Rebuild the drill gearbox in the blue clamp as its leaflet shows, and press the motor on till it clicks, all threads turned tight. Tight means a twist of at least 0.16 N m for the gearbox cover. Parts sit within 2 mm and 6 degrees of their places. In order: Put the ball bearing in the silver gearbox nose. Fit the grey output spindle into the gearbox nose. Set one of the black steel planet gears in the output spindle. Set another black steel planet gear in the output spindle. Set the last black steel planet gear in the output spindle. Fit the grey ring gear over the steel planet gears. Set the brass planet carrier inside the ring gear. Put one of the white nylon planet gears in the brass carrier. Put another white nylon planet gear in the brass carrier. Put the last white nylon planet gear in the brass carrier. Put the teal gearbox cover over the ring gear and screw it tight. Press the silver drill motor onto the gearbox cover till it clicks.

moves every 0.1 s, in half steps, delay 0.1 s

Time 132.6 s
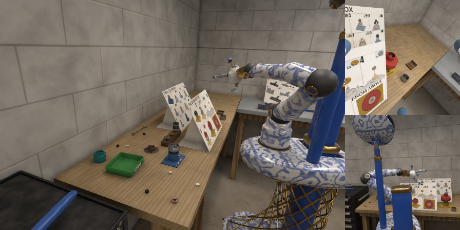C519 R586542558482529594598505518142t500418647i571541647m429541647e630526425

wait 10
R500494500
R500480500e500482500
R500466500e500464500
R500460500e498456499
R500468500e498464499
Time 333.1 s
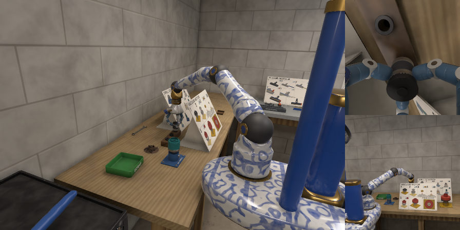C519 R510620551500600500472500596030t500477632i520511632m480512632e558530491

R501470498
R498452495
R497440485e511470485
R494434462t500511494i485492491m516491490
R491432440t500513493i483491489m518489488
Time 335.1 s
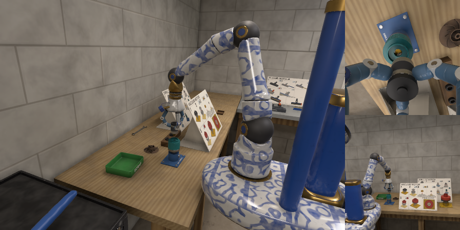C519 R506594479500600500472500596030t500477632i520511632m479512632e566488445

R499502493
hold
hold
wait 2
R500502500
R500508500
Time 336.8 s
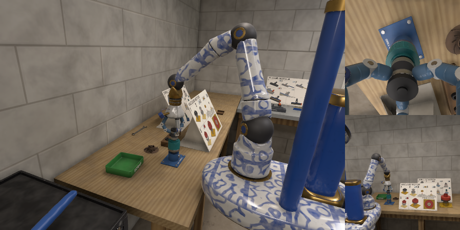C519 R505601477500600500472500596030t500477632i520511632m479512632e565490449

R500504500
hold
R500502500
hold
hold
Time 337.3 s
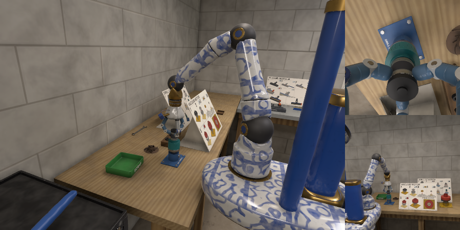C519 R505602477500600500472500596030t500477632i520511632m479512632e564490450

R501498498
hold
R500500500m520488486
R500504500
R500506500
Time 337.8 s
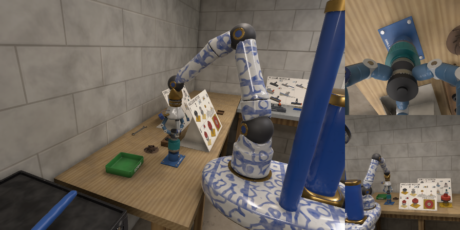C519 R505602477500600500472500596030t500477632i520511632m479512632e564490450

R500506500
R500506500
R500508500
R500512500
R500514500
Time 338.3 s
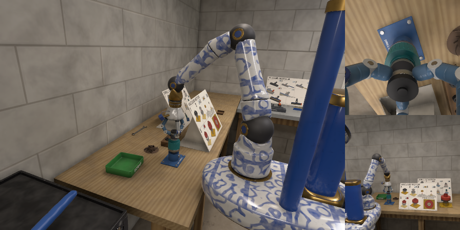C519 R506603477500600500472500596030t500477631i520511631m479512632e564490450

R500516500
R499500502
R498500499
Rm521488485
hold
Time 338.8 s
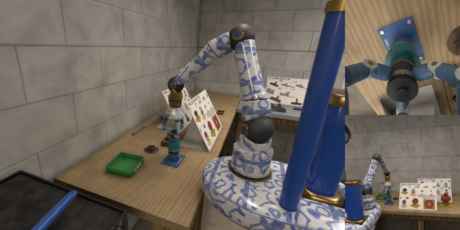C519 R506603477500600500472500596030t500478632i519511632m479512632e564490450

hold
R500500500
hold
R499500497
R499498497
R499496497
hold
R498494499
R498492499
Rt500513491i481489486m520488485
R500498500
Rt500513492i482489487m519489486
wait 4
R499500497t500511493i484491489m517490488
Rt500505497i493496496m508495496
Rt500499500i500500501m500500501
Ri501500500m499500500
Rt500498500i501501500m499501500
R500500500t500498499i502501499m499501499
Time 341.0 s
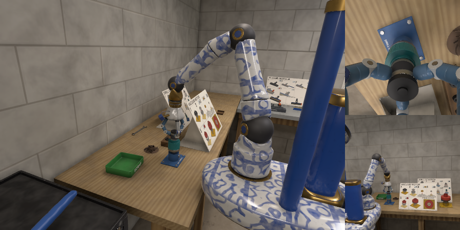C519 R505603477500600500472500596035t500475632i521513632m477514633e564490450

Rt500495500i504502499m497502499
Rt500493501i508504501m494503501
Rt500494501i506503501m494503501
Rt500496501m497501500
hold
hold
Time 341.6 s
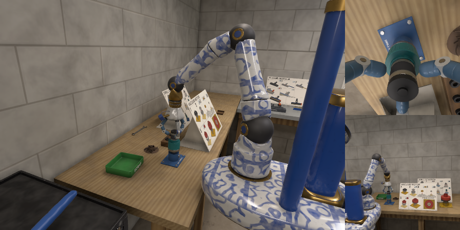C519 R505603477500600500472500596048t500468633i528516633m472516633e564490450

R500478500
R501454498
R506436497502500504500
R509428496507500508500
R519426490513500517500
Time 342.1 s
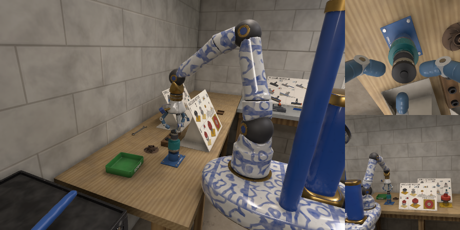C519 R506591477497600502472497596049t500468633i528516633m472516633e568486439

R528430486518500524500
R531436485522500526500
R526444490519502522500
R520456493515500518500
R515470494511500513500
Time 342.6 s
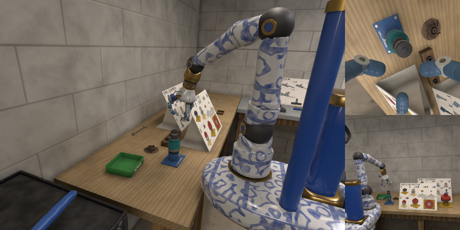C519 R513575474477595519475475594049t500468633i528516633m472516633e574484403

R506484497
hold
R499500502500500500500
hold
hold
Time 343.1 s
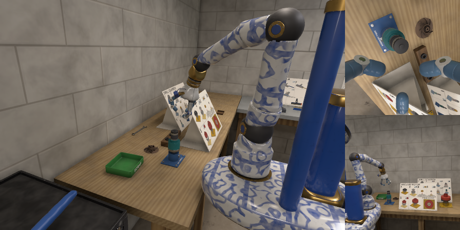C519 R513573474474594522476472593049t500468633i528516633m472516633e575485399

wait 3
R502502501
hold
R500500500
hold
hold
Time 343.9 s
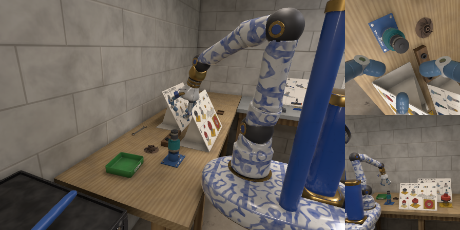C519 R513573474474594522476472593049t500468633i528516633m472516633e575485399

hold
hold
hold
hold
hold
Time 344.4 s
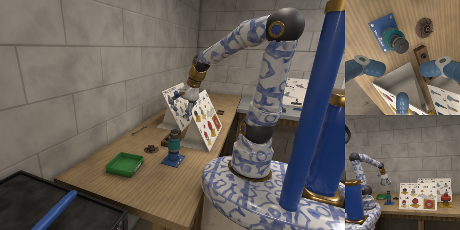C519 R513573474474594522476472593049t500468633i528516633m472516633e575485399

done
